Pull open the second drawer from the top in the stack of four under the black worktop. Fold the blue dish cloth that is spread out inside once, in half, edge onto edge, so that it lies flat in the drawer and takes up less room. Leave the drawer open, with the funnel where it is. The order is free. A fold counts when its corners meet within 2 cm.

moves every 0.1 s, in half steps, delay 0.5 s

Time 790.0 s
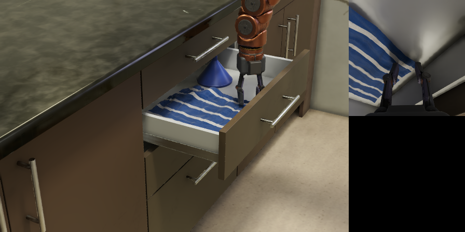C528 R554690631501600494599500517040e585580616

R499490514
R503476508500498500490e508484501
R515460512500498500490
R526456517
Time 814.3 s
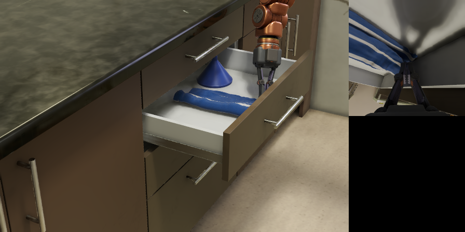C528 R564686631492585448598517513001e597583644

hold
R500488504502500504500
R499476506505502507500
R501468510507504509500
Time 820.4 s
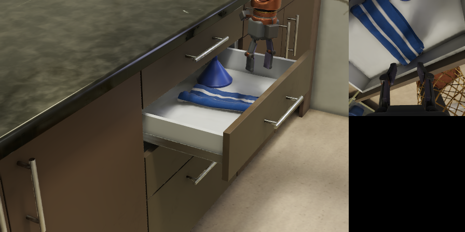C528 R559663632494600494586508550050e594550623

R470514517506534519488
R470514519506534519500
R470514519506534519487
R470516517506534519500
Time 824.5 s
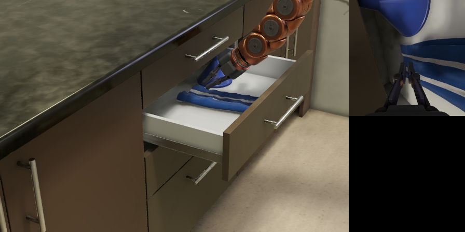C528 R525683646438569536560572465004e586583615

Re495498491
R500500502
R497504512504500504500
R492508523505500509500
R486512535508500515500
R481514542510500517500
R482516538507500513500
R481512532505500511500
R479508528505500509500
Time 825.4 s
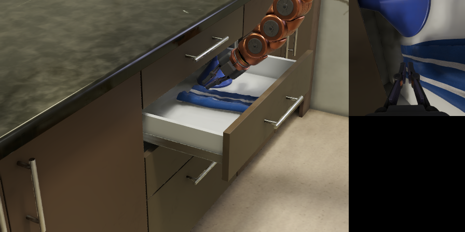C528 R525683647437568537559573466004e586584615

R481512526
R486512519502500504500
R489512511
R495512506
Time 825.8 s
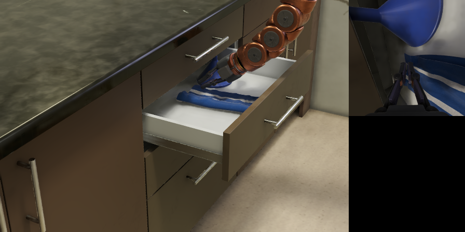C528 R521686655431560540552580470004e586593619

R500512502
R500508500
R500504500
hold
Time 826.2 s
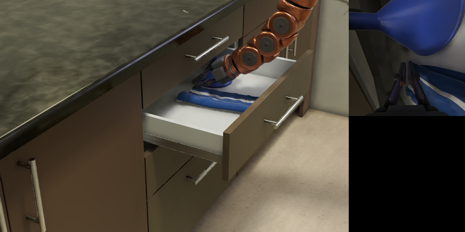C528 R517689660429557542549582471004e585599622

hold
hold
R502502496
R505502492
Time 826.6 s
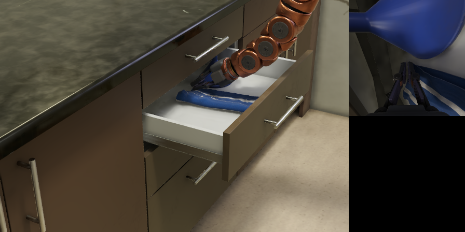C528 R516691661428556542548583472004e585602622

R507502491
R507500491
R505500490
R505500492
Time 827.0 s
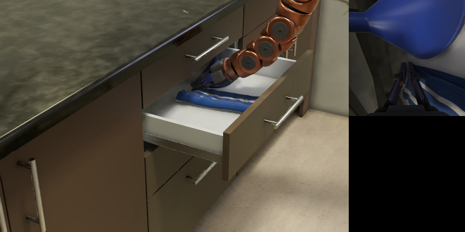C528 R516691661428556542548583472003e585602622

R503500494
hold
R500500500
hold
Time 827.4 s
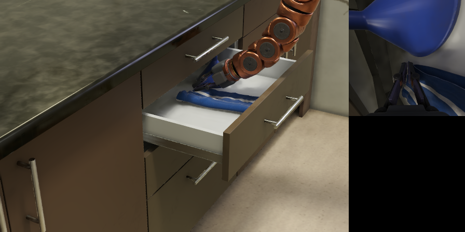C528 R518691659428556542548583472003e585601621

hold
R504500498
R507498495
R504490496
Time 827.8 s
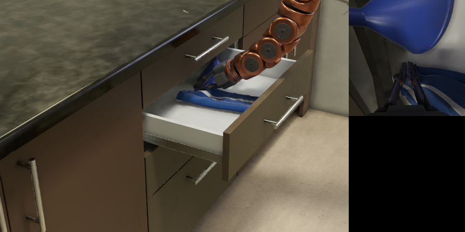C528 R518691658428556542548583472003e585601620

R502480496
R507474495498500498500
R515474488497500494500
R526474479493500487500
R531470471492500485500
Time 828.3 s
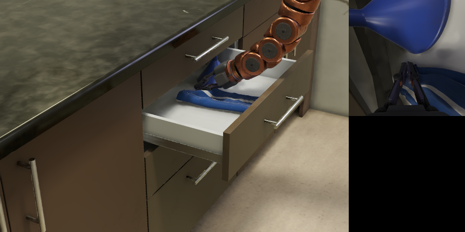C528 R519691657428556542548583472003e586601620

R525470474493500487500
R520480480495500489500
R511488489497500494500
R504496496
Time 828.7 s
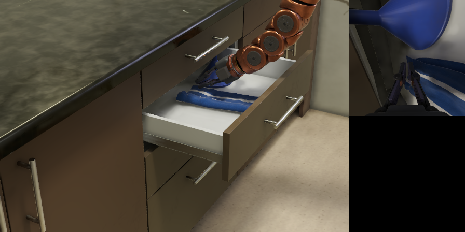C528 R521686656429558541550582471004e586594620

hold
hold
hold
R504496496503494494500
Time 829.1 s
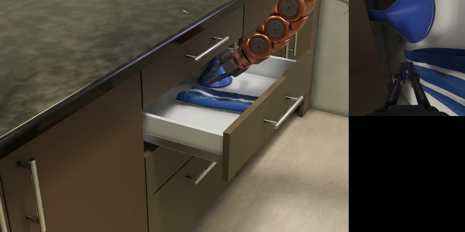C528 R526681650435566538557575467004e588583618

R511494489507488489504
R516490484510480483500
R516490480512476479506
R516486478514474477500
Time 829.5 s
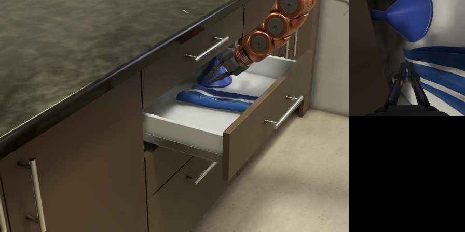C528 R527680650436567537558575467004e588582618

R518488478514474477500
R520488478512474477500
R520490478512472477504
R516492478512472477500
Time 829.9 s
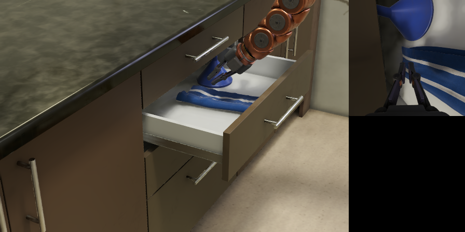C528 R529679647438571534567570477008e588579617

R514494479512472477504
R508494481512470479500
R506496483510468481500
R502500484510468483500
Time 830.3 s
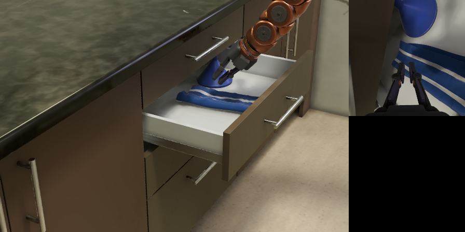C528 R533676643444577531580560498011e588573614

R499502486508468485505
R495504485508466485500
R493502487508466485504
R493502487508466485500
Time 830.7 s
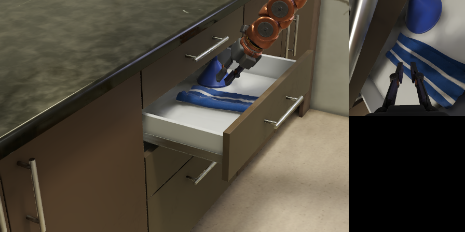C528 R535675637451583526586544525017e588568609

R493502487508468485503
R495504485507468487500
R498506484508466485500
R495504485508466485500
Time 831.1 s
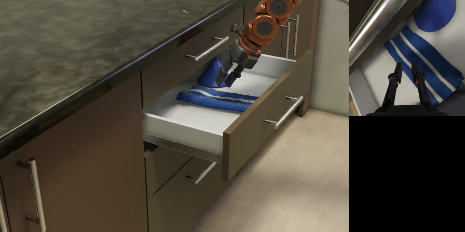C528 R535676635454587520583533545023e587567610

R495504487510466485505
R495504487510468485500
R497506486508468485504
R495504487507468487500
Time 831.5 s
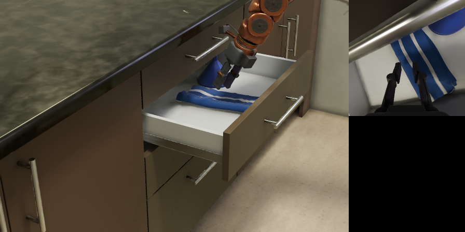C528 R534677632460590515572522566027e586566613

R495504489507468487500
R495504489507474489500
R497502492505482490500
R498498496503490494500
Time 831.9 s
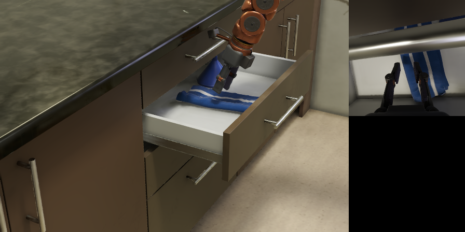C528 R533678629467594511555510583033e585567613

hold
hold
hold
hold
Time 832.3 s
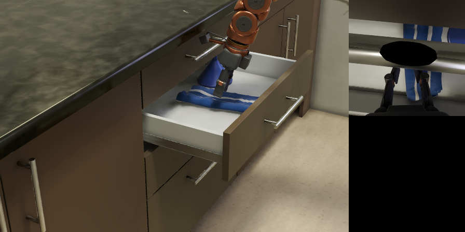C528 R532679627473596509537501593035e583569611

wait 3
R494512497500504500500
R490524495500506500500
R491532493
R496532496500504500500
R500532498
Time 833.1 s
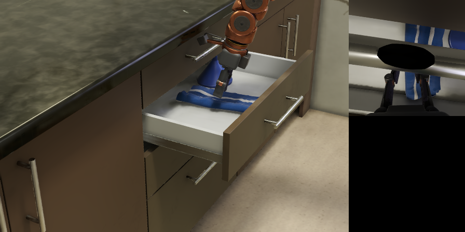C528 R532678627475596509534500594035e582569610

R502528500
R500524500
R500522502500500502493
R502514504
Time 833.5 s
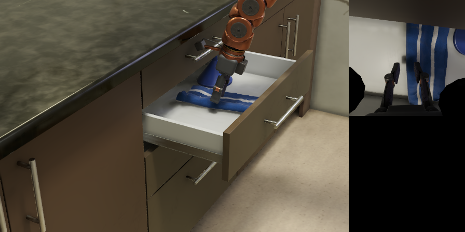C528 R530683626475596510537500593035e580573608

R503504508502500500485
R503500508
R503500508500500500490
R505500509
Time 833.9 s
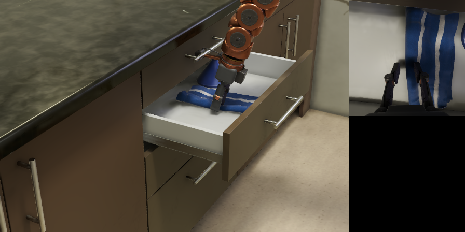C528 R530689625475596510538500592035e579579607

R505498509500500500492
R503500508500500500494
R503500508500500500495
hold
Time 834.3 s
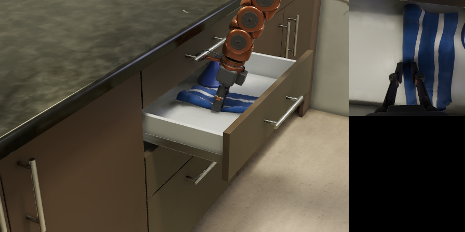C528 R531691627475596511538500592016e579580608

R502500502
hold
hold
hold
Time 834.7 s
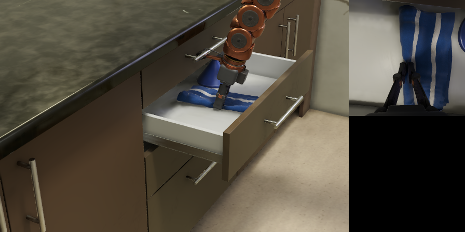C528 R531691629475596511538500592002e579580610

hold
hold
R500500498
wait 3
R495500491
R490500483500504500500
R486498478
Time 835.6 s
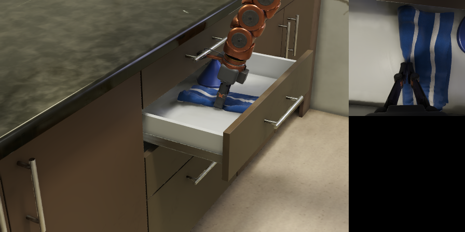C528 R532691629475596511538500592002e580580610

R486496478500504502500
R488496481500506502500
R490498483
R493500489500502500500
hold
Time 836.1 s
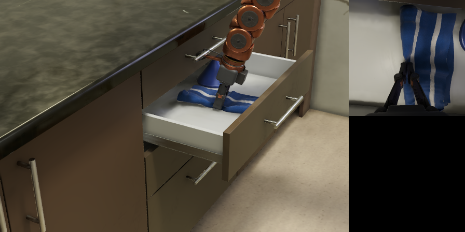C528 R531691627475596511539500592002e579580608

hold
hold
R498500496500500500511
R497500492500500500522
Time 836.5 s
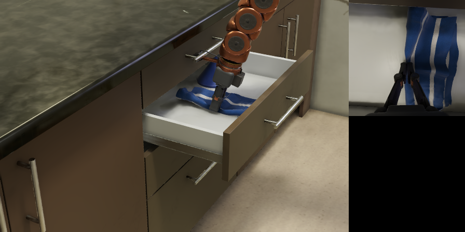C528 R528690623475596512542500591002e577581604

R495500489
R497498490
R501488492
R509474495
R516460500
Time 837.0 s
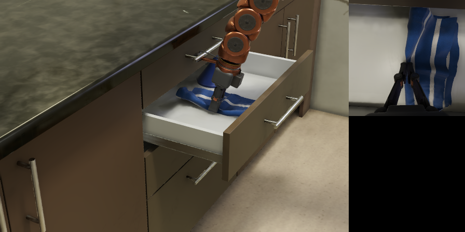C528 R528690622475596512543500590003e577581604

R523452506498502498500
R542460523495506491500
R558476540493508487496
R559484546493510487500
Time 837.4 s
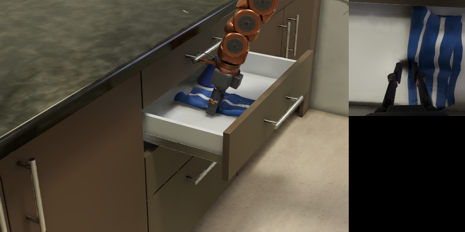C528 R527689620475596512543500591024e577580602

R556488544495510489500
R543492533497506492500
R530496523497504492500
R515498510
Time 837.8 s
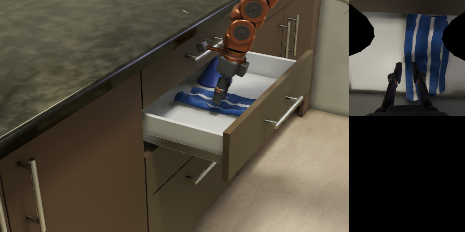C528 R534680623478597511545500589024e582569608

hold
R502500500
hold
hold
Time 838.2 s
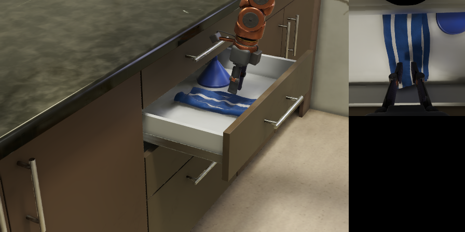C528 R544678631484598509549500587020e585566614

hold
R493510509502500504496
R482520522505498509489
R472530533507496513500e499540508
R466534537508494515500e497548506
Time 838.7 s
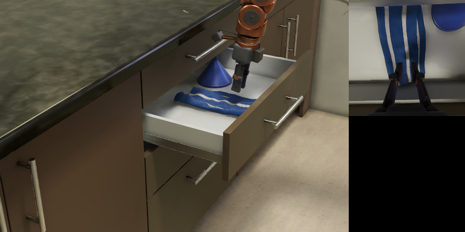C528 R545678632487599508550500587020e586566616

R473534529507496513500
R486532517
R495530508502500504500
R498524504
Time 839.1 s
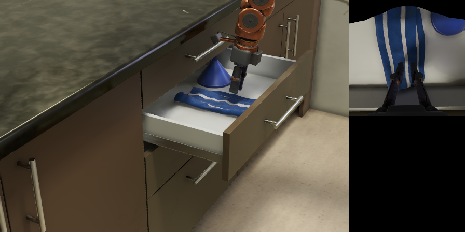C528 R543681635483598510549500587013e585568616

R501512506502500502500
R505504509
R509500511
R511500511
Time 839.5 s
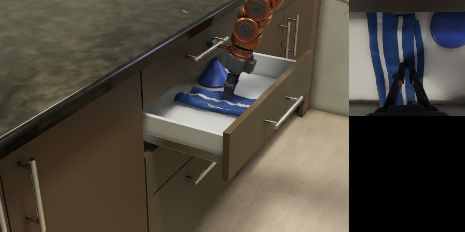C528 R539689640477596512547500588009e584579618

R509500511
R507500509
R506500505
hold
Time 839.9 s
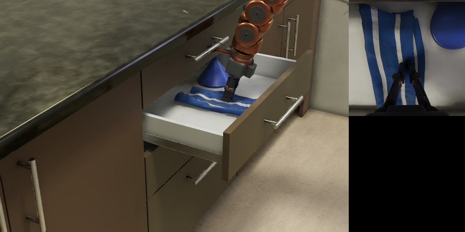C528 R539691642476596513547500588008e585580619

hold
R502488502500500500504
R504478504500498500515
R507476511500494500500
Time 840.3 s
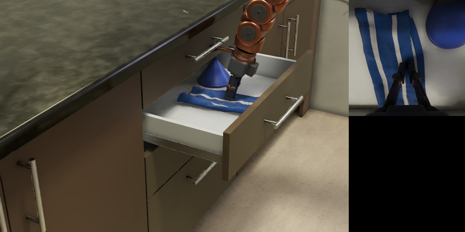C528 R541691643476596513547500588008e586580620

R512486517500490500513
R512500517500488500500
R511512513500490500500
R505520507
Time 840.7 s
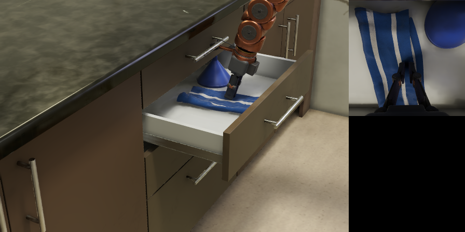C528 R541689644475596513547500588014e587578621

R502518502500498500492
R498510498
R497502494500500500485
R497500492
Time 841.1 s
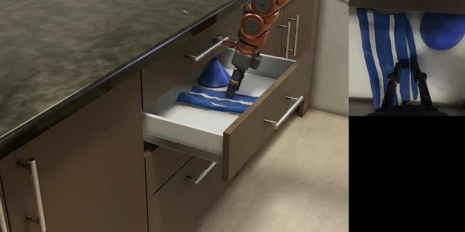C528 R543688647475596511541500591027e589576624

R497500492500500500486
R497500490
R495498489
hold
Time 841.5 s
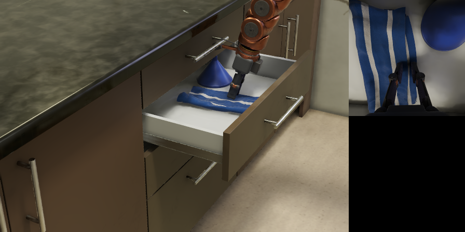C528 R544691647475596511539500592017e588579625

hold
hold
hold
hold
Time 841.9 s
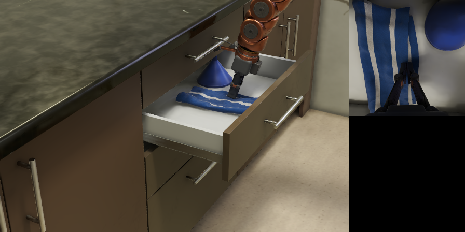C528 R543691645475596511539500592000e588579624

R500492500500500500510
R500484500500500500517
R500480500
R502484500500500500527
R502490500
R500498498500500500523
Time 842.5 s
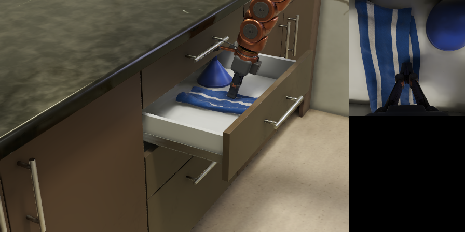C528 R542691645475596511539500592000e587579623

R500504498
R500508500
R500512500
R500516500
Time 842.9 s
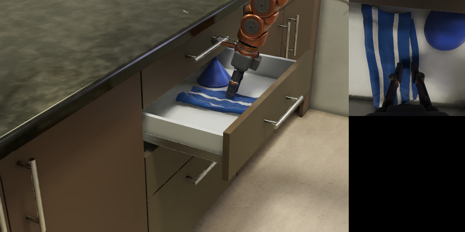C528 R543687645475596511539500592024e588576623

R500516500
R500512500500500500494
R500506498
R499502494500500500486
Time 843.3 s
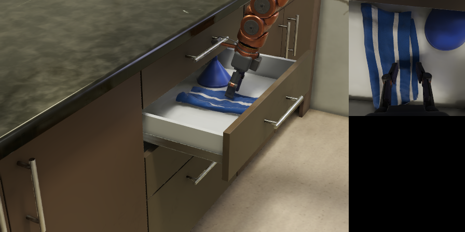C528 R542688644475596511539500592043e588576623

R497500492
R497502492500500500490
R497502492500500500490
R497502492500500500490
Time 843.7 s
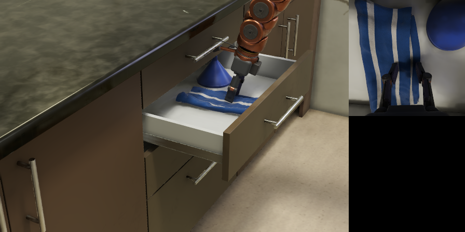C528 R542691644475596511539500592040e587579623

R495502491500500500490
R495502489500500500492
R495502489500500500494
R497502492
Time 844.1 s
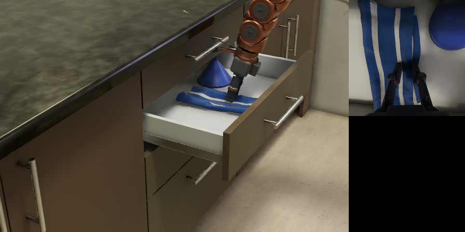C528 R542691643475596511539500592022e587579622

R499502494
hold
hold
hold
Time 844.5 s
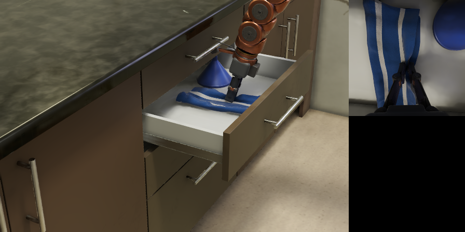C528 R541691641475596511540500592008e586579621

hold
R502502504500500500506
R503502508500500500516
R505502511
R505502511502500500525
R505502511
R505502511500500500534
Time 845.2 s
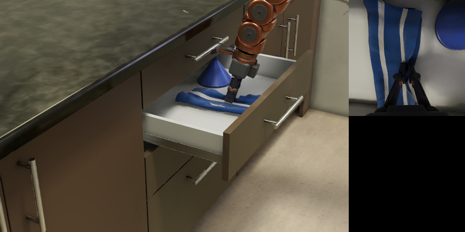C528 R541691640475596511540500592006e585579620

R505502511
R503502510
R501502506
hold
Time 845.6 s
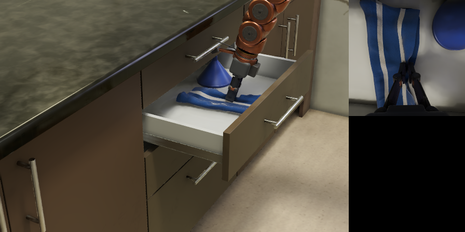C528 R541691642475596511540500592006e586579621

hold
hold
hold
R504488498500500500497
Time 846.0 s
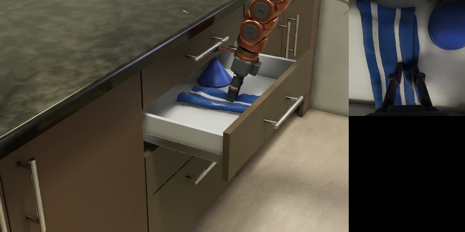C528 R542691644475596511540500592027e587579623

R509476495500500498492
R519472492499500490496
R531482489496500479500
R541492488493500471500
R541498488493502469495
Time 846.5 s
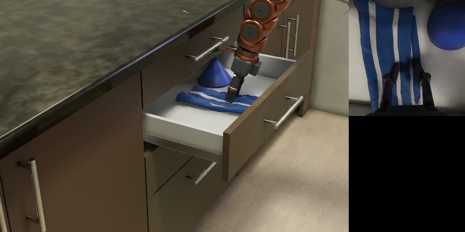C528 R542691644475596511540500592040e587579623

R531508491494502477500
R519520494495500485500
R510526497e493530491
R502522498500500498492
